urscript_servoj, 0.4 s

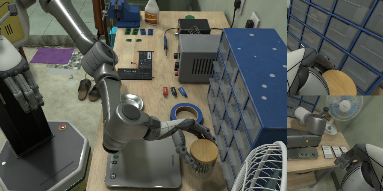R joints 101 52 -71 119 -106 89 -91, 514 -51 253, 0 0 -100, 100 0 0, 104, tips 9 -10 133, 25 112 135, 7 113 135, -11 113 131. L joints 59 12 -39 47 -19 -84 155, 901 223 104, 83 11 -55, 13 -99 0, 65, tips 12 -9 134, 25 -89 135, 6 -91 136, -12 -89 131. Torso joints 729. Camera 1076 -169 697, -52 50 -69, 69 72 0
servoj([1.7571, 0.9094, -1.2361, 2.0767, -1.8522, 1.5591, -1.5890]) # right
rq_move(0) # right
set_thumb([0.009, -0.010, 0.133]) # right
set_index([0.025, 0.112, 0.135]) # right
set_middle([0.007, 0.113, 0.135]) # right
set_ring([-0.011, 0.113, 0.131]) # right
servoj([1.0371, 0.2024, -0.6758, 0.8254, -0.3321, -1.4614, 2.7051]) # left
rq_move(95) # left
set_thumb([0.012, -0.009, 0.134]) # left
set_index([0.025, -0.089, 0.135]) # left
set_middle([0.006, -0.091, 0.136]) # left
set_ring([-0.012, -0.089, 0.131]) # left
set_torso([0.729])

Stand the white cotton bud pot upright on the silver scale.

servoj([0.8962, 0.2438, -0.6629, 1.2458, -0.3801, -1.6221, 2.5577]) # left
rq_move(131) # left
set_thumb([0.013, -0.031, 0.132]) # left
set_index([0.024, -0.077, 0.135]) # left
set_middle([0.006, -0.083, 0.135]) # left
set_ring([-0.011, -0.086, 0.131]) # left
